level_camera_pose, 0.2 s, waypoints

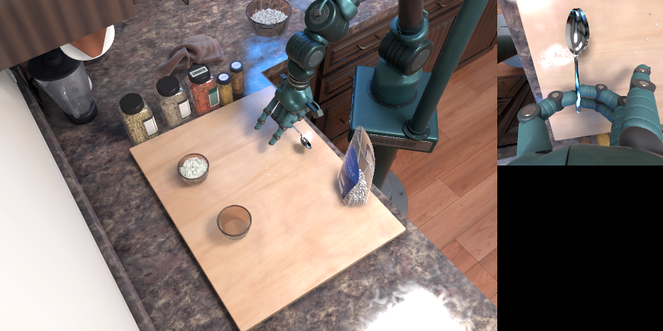R 82 949 786, -13 99 -11, -83 -17 -54, 1, tips 0 -13 129, 35 85 143, 12 6 130, -12 7 130, -35 86 142. Camera 1010, -3 83 56, 100 4 0
R521737446487599489417483446001t500500500i500500500m500500500r500500500l500500500

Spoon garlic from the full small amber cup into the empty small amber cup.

R510737442486597482430477432000t500504497i500505497m500497499r500496499l500498501
